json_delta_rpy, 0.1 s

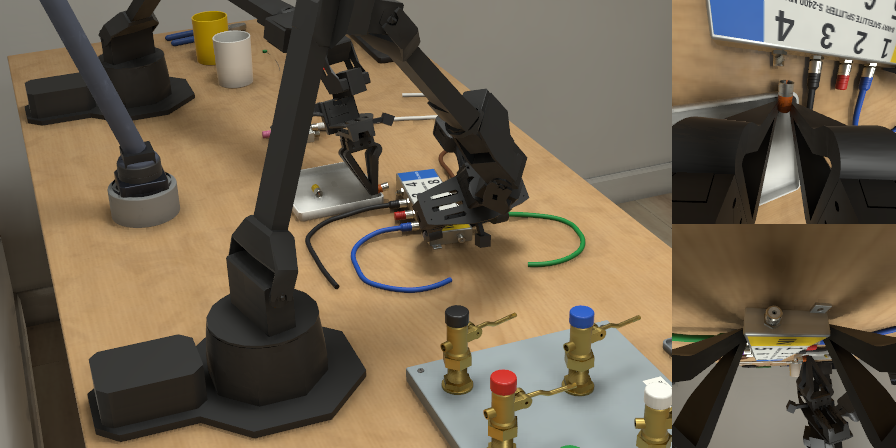R 373 -247 18, -8 71 -70, -99 -10 0, 65. L 311 -106 26, 12 -34 -93, -12 -94 32, 10. Camera -152 -1491 731, 25 85 -46, 95 -31 -5

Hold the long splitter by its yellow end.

{"right": {"grip": 0.97}, "left": {"position": {"x": 0.0, "y": -0.1, "z": -0.5}, "rotation": {"roll": 0.1, "pitch": 0.6, "yaw": -0.2}, "grip": 0.09}}
